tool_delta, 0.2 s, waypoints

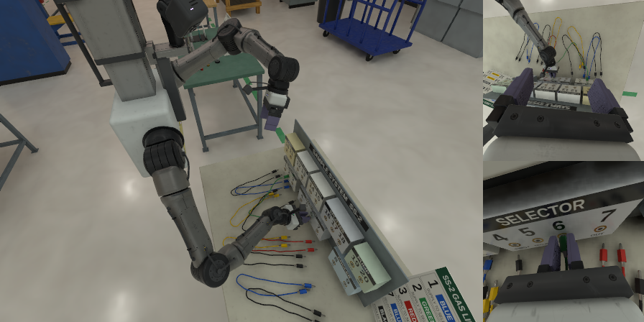R 221 948 497, 86 48 20, 23 0 -97, 15. L 60 510 640, -28 92 -29, -8 28 96, 94. Base. Camera 1033, -5 74 67, 100 6 0

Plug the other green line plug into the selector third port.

R511500512500502500485 L498500498500500500500 B500500500
